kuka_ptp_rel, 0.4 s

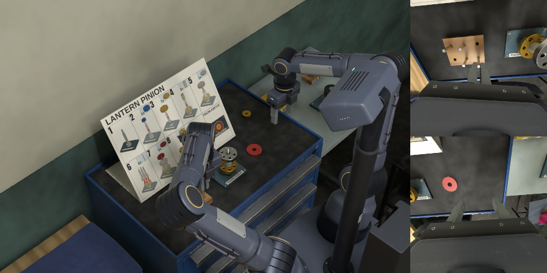R joints 6 11 13 100 -23 73 14, 416 -247 121, 0 0 -100, 0 -100 0, 65. L joints 23 30 59 105 -43 77 42, 406 124 83, 0 0 -100, -18 -98 0, 6. Torso joints 535. Base. Camera -466 896 1504, 52 -47 -72, -69 -72 -3

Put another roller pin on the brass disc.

L: PTP_REL {A1 -3.18, A2 -3.20, A3 1.76, A4 -7.66, A5 4.65, A6 8.53, A7 -2.25}
L: GRIP(0.0)
